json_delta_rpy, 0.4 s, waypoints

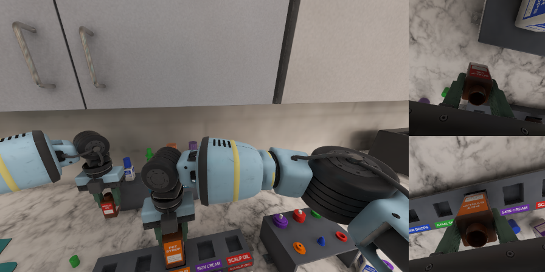R 439 80 106, 0 0 -100, 21 -98 0, 48. L 547 312 111, 1 0 -100, 18 -98 0, 38. Base. Camera 199 0 471, 94 0 -34, 0 -100 0

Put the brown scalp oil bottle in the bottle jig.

{"right": {"position": {"x": 0.6, "y": 0.1, "z": -22.1}, "rotation": {"roll": 0.2, "pitch": -0.1, "yaw": -0.5}, "grip": 0.40}, "left": {"position": {"x": -0.2, "y": -0.5, "z": 0.3}, "rotation": {"roll": 0.2, "pitch": -0.1, "yaw": 0.0}, "grip": 0.31}, "base": {"forward": -0.4, "left": -0.1, "turn_left": 0.0}}
